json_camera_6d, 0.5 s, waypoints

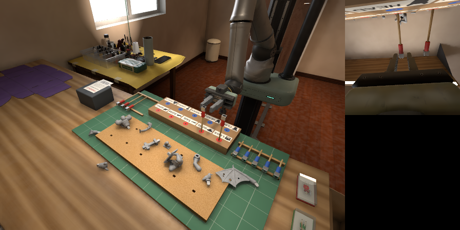R 119 -28 613, -62 41 -67, 79 37 -49, 25. Base. Camera 491, 0 -79 -61
{"arm": {"position": [0.119, -0.028, 0.613], "rotation": [-0.051, 0.834, 0.550, 0.787, 0.373, -0.492], "gripper": 0.025}, "base": [0.000, 0.000, 0.000]}

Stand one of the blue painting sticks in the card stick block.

{"arm": {"position": [0.127, -0.033, 0.621], "rotation": [-0.051, 0.834, 0.550, 0.787, 0.373, -0.492], "gripper": 0.025}, "base": [0.000, 0.000, 0.000]}
